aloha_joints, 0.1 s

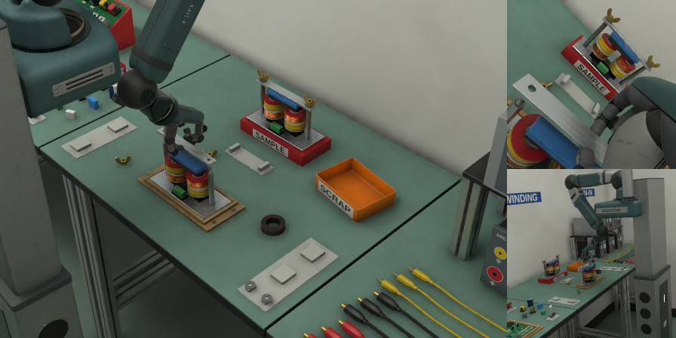R joints 0 80 138 -74 -4, 325 12 127, 0 -4 -100, 100 5 -1, 8, tips 18 31 106, 18 62 108, 6 45 63. Torso joints 935. Base. Camera -419 -1095 1136, 50 60 -62, 76 -65 -1
[0.003, 1.397, 2.402, -1.299, -0.067, 0.08, 0.018, 0.031, 0.106, 0.018, 0.062, 0.108, 0.006, 0.045, 0.063, 0.935, 0.000, 0.000, 0.000]

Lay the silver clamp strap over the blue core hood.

[0.004, 1.415, 2.390, -1.318, -0.078, 0.00, 0.018, 0.036, 0.104, 0.019, 0.055, 0.104, 0.006, 0.044, 0.064, 0.935, 0.000, 0.000, 0.000]
